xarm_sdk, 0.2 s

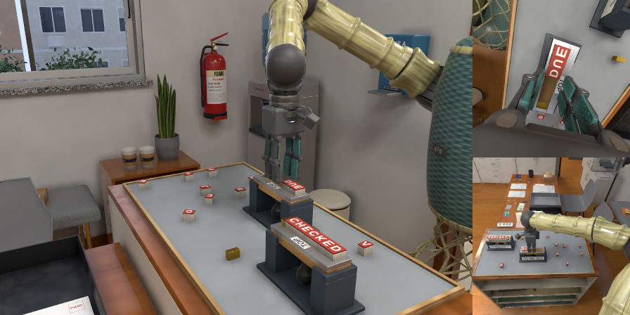R 640 111 135, 0 0 -100, 93 37 0, 37. Camera 837 962 445, -10 -95 -31, -99 11 -1
arm.set_servo_cartesian([640.0, 110.9, 134.6, -180.0, -0.1, 111.9])
arm.set_gripper_position(280)

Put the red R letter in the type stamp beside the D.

arm.set_servo_cartesian([671.1, 87.4, 140.4, -180.0, -0.1, 116.4])
